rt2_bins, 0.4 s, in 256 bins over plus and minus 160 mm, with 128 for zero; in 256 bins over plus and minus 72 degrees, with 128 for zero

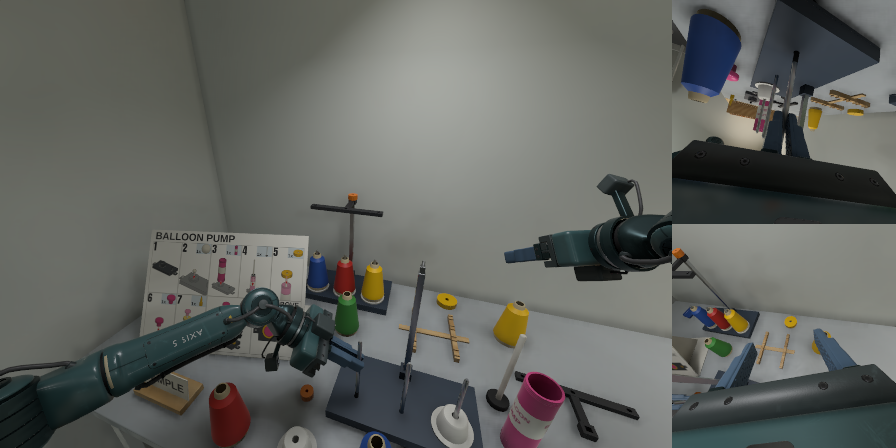R 484 -400 317, 79 0 -61, -1 -100 0, 80. L 452 -76 125, -14 -82 -55, 99 -17 -1, 7. Base. Head -5 24. Camera 120 -8 559, 91 -8 -41, -9 -100 0

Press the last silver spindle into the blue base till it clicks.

0 128 128 128 128 128 128 70 128 129 125 128 128 128 255 128 128 128 128 128
